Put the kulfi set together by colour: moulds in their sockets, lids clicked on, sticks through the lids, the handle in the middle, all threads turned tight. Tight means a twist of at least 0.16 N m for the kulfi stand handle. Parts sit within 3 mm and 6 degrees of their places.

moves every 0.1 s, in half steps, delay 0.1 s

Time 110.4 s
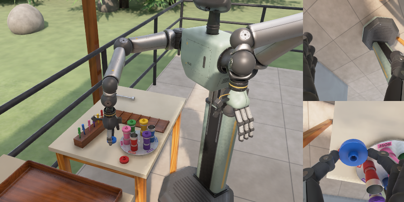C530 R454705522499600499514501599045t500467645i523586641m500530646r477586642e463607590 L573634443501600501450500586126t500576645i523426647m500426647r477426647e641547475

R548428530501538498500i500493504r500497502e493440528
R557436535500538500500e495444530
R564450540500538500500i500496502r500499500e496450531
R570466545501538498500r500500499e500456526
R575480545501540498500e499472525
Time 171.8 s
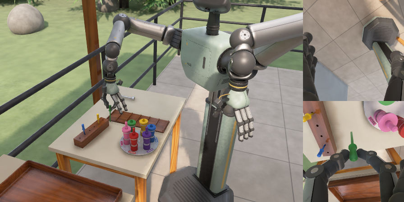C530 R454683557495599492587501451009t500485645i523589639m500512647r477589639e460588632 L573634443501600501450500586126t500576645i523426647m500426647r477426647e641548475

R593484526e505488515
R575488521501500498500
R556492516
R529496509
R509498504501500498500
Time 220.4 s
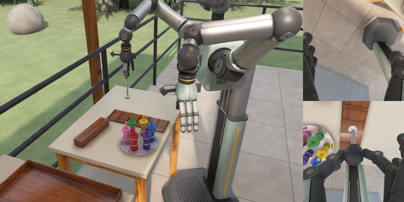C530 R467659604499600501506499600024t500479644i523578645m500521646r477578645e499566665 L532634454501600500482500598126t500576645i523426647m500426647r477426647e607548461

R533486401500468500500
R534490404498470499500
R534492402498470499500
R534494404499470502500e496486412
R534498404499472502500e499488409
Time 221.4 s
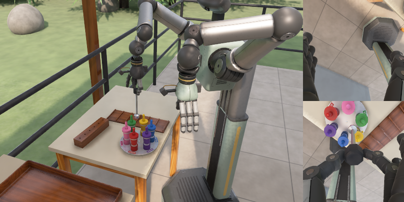C530 R485662549498600501452498588024t500479644i523578645m500521646r477578645e495564619 L532634454501600500482500598126t500576645i523426647m500426647r477426647e607548461

R506524491498494499500
hold
hold
hold
hold
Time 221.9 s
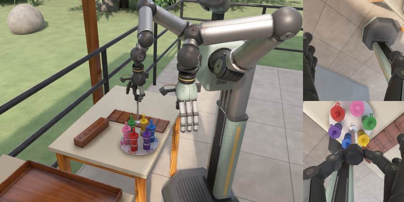C530 R485665548498600501450499586024t500479644i523578645m500521646r477578645e494566618 L532634455501600500482500598126t500576645i523426647m500426647r477426647e607548461

hold
R506516502
R510538502
R510558502
R506572502
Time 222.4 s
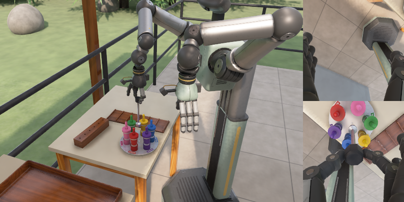C530 R486673547498600501450499586024t500479644i523578645m500521646r477578645e492571616 L532634454501600500482500598126t500576645i523426647m500426647r477426647e607548461

R503576503
R501570503
R501552503
R503532503499498502500
R503514503
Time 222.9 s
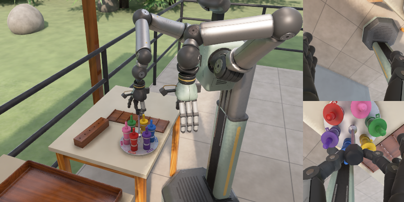C530 R486690547498600501450499586024t500479644i523578645m500521646r477578645e488581613 L532634454501600500482500598126t500576645i523426647m500426647r477426647e607548461

R503502503
hold
hold
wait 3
R502498505
hold
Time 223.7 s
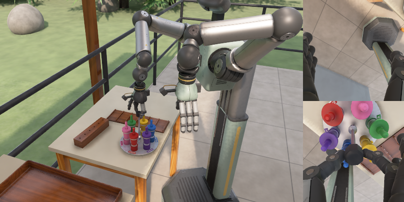C530 R487691548498600500449499586024t500479644i523578645m500521646r477578645e488581613 L532634454501600500482500598126t500576645i523426647m500426647r477426647e607548461

R501498503m500462480
hold
hold
R502504501
R502512501
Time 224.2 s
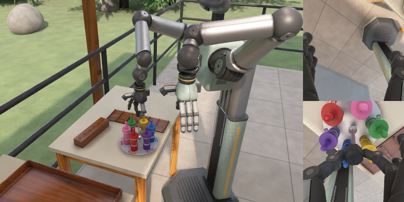C530 R486691548498600500449499586024t500479644i523578645m500521646r477578645e488582613 L532634454501600500482500598126t500576645i523426647m500426647r477426647e607548461

R501514503
R503512503
R503508503
hold
hold
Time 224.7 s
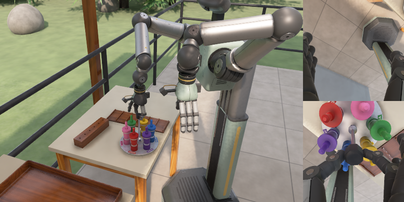C530 R487694548498600500449499586024t500479644i523578645m500521646r477578645e488584612 L532634454501600500482500598126t500576645i523426647m500426647r477426647e607548461

hold
R502500501
R500504500
R499504502
R499504502500508500500
R500502500498542499500
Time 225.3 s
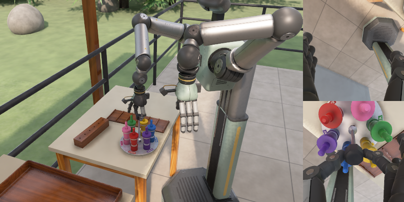C530 R486695547498600501451499587024t500479644i523578645m500521646r477578645e487585611 L532634454501600500482500598126t500576645i523426647m500426647r477426647e607548461

R501500503497580501500e492524503
R501502503497598501500
R501502503497600501500
R501500503497598501500
R501502503497600501500
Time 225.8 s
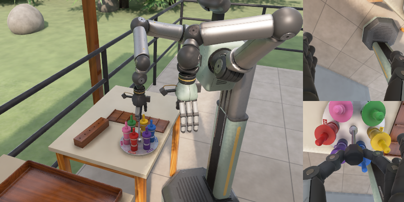C530 R486695547498600500533500594024t500479644i523578645m500521646r477578645e485592614 L532634454501600500482500598126t500576645i523426647m500426647r477426647e607548461

R501502503497602501500e495524502
R503500503497602501500e501500498
R503502503497600501500
R503502503497598501500e500506496
R503500503497600501500e501498498
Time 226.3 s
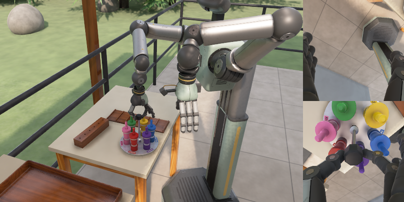C530 R486695547499600500598501518024t500479644i523578645m500521646r477578645e484594615 L532634454501600500482500598126t500576645i523426647m500426647r477426647e607548461

R503502503497600503500e501500498
R503502503499598504500e501498498
R505500504497600501500
R503500503497600501500e501500498
R503502503497600501500
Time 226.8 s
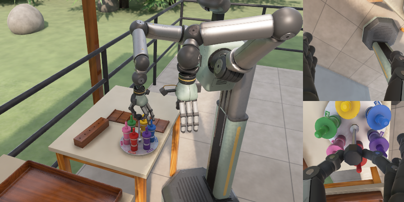C530 R486695547498600500572502431024t500478645i523578645m500520645r477578645e484594615 L532634454501600500482500598126t500576645i523426647m500426647r477426647e607548462

R506502502497600501500e501502492
R506502502497600501500e501496496
R506502502497600501500e500506494
R506500502497600501500e501500496
R506502502497600501500
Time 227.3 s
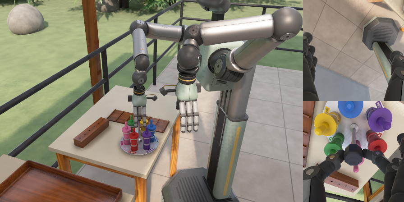C530 R486695547498600500496500400024t500478644i523578645m500520646r477578645e484594615 L532634454501600500482500598126t500576645i523426647m500426647r477426647e607548461

R506502502497600501500e502498494
R504502500497600501500
R504502500497592501500e497518497
R504502500498558499500
R504502500498520499500
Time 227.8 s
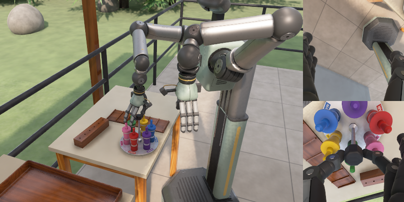C530 R486695548498600501425499434024t500478644i523578645m500520646r477578645e484596615 L532634454501600500482500598126t500576645i523426647m500426647r477426647e607548461

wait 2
Rt500519492m500471487
Rt500507498m500489497
Rt500499500m500500501
Rm500501500
Rt500499500
Rm500500499
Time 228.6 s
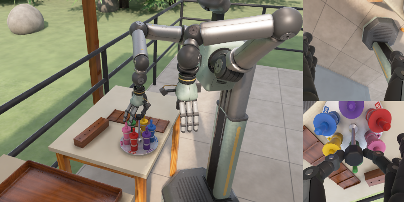C530 R486696547498600501424499435029t500477645i523578645m500523646r477578645e484596615 L532634454501600500482500598126t500576645i523426647m500426647r477426647e607548461

Rt500497500m500502500
Rt500496500m500503500
Rt500496500m500503500
Ri500509495r500509495
R501498503500494500500i500514492r500514492
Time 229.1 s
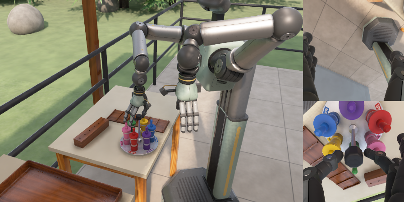C530 R486696547498600501424499435036t500472645i523579645m500526646r477579644e484596615 L532634454501600500482500598126t500576645i523426647m500426647r477426647e607548461

R501498503500456500500t500499500i500516491m500501500r500514492
R501498503502418501500i500515490r500515490e507474492
R501496503503400499500i500511491r500512492
R501496503503398499500i500505496r500509493
R501496503503398499500i500503498e511468489
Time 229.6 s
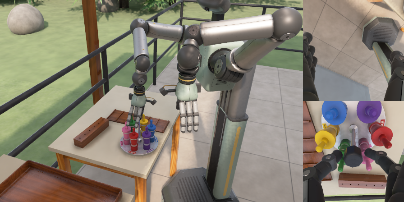C530 R486696547498600500494500400037t500471645i523598633m500527646r477601631e485591613 L532634454501600500482500598126t500576645i523426647m500426647r477426647e607548462

R501496503503396499500i500504496r500501499
R501498503503396499500i500504496r500504496
R503498503503398499500r500504496e511474487
R501496503503398499500
R502496501503396499500r500504496e517470483
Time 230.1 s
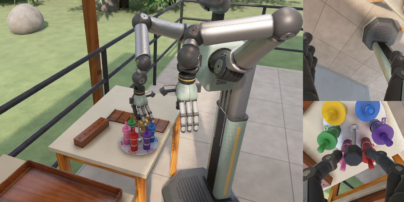C530 R486695547498600501574502433037t500471645i523602629m500527646r477600632e489582610 L532634454501600500482500598126t500576645i523426647m500426647r477426647e607548461

R502498501501396498500r500504496
R501498503503398499500
R501498503503398499500e519470479
R501496503503398499500
R501496503503398499500e510488491
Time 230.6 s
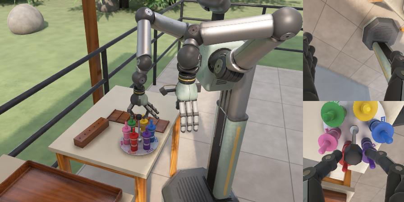C530 R486695547498600501594502533037t500471645i523603629m500527646r477600632e494574606 L532634454501600500482500598126t500576645i523426647m500426647r477426647e607548461

R501498503503396499500e503498497
R501498503503396499500e500502500
R501496503503398499500e497502501
R503498503503398499500
R501498503501396498500e503496497
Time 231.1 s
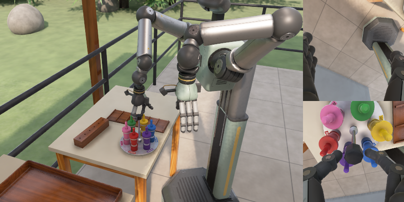C530 R486695547498600501525500597037t500471645i523603629m500527646r477600632e494573605 L532634454501600500482500598126t500576645i523426647m500426647r477426647e607548461

R502498501503394499500e500500500
R502496501503396499500e497506501
R501496503503396499500e500500500
R501498503503398499500e500500500
R501498503503398499500e498502499
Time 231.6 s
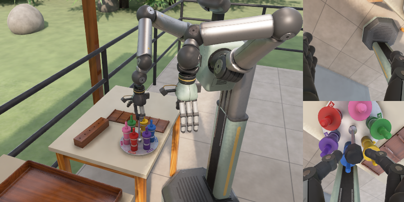C530 R486694547498600501441498580037t500471645i523603629m500527646r477600632e494573605 L532634454501600500482500598126t500576645i523426647m500426647r477426647e607548462

R503498503503396499500e501500498
R501496503503398499500
R501496503501404498500
R502496501500440500500
hold
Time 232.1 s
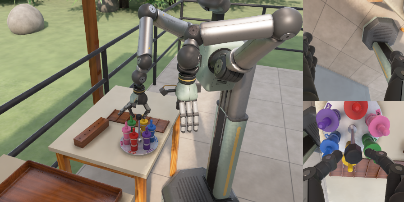C530 R486694547498600501400498508037t500471645i523603629m500527646r477600632e497570604 L532634454501600500482500598126t500576645i523426647m500426647r477426647e607548462

hold
R500500504500500500500
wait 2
Rt500501500m500499500r500503497
Rt500505500m500496500
Rt500508500m500492500
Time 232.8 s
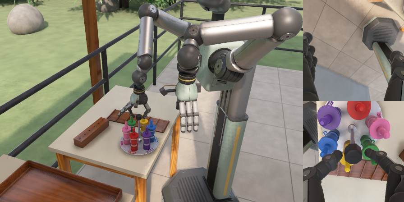C530 R486694547498600501400498508037t500472645i523603629m500526646r477599632e497570603 L532634454501600500482500598126t500576645i523426647m500426647r477426647e607548462

Rt500505500m500494500
Rt500505500
Rt500502499i500499501m500497499
Rt500507498i500496503m500489497r500501499
Rt500512496i500494505m500482494r500498502
R501498503500508500500i500494505m500481493r500495504
R502498501497542501500t500514495i500494505m500481493r500494504
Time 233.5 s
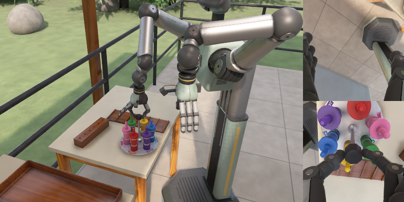C530 R486694547498600501400498508026t500477645i523598632m500521646r477597634e497570603 L532634454501600500482500598126t500576645i523426647m500426647r477426647e607548462

R504498501497580501500i500494505r500494504
R503498503497598501500i500493504r500494504
R501498503497602501500t500513496i500493504r500493504
R504498501497602501500i500493504r500494504
R504498501497600501500i500493504r500495503e485526511
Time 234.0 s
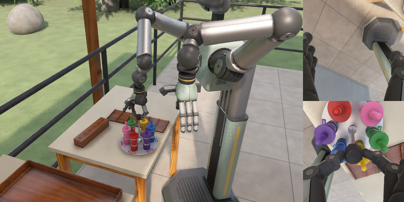C530 R486694547498600501444498583025t500478645i523588640m500521646r477586641e491577608 L532634454501600500482500598126t500576645i523426647m500426647r477426647e607548462

R504500501497600501500i500494504r500496502
R504500501497600501500i500494503r500498501
R504498501497600501500i500494503r500498501
R504498501497602501500
R504500501497602503500e488526508
